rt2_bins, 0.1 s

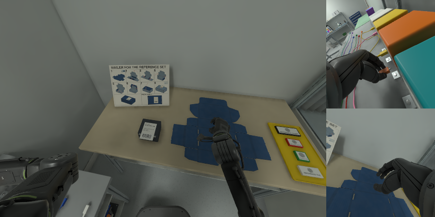R 467 -230 1015, 52 2 -86, 76 -48 45, 21, tips 12 23 104, 20 56 105, 5 56 105, -8 33 55, -18 33 50. L 143 685 905, 2 25 -97, 100 -8 0, 7, tips 12 -29 104, 20 -49 105, 5 -50 104, -9 -36 47, -18 -35 43. Base. Head 0 48. Camera 131 2 1513, 67 0 -74, 0 -100 0

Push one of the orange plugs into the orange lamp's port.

0 128 128 128 128 128 128 189 128 128 128 128 128 128 128 128 128 128 128 128 128 128 128 128 130 128 128 128 128 255 128 131 130 128 126 129 128 127 129 128 128 128 128 128 128 128 128 128 128 128
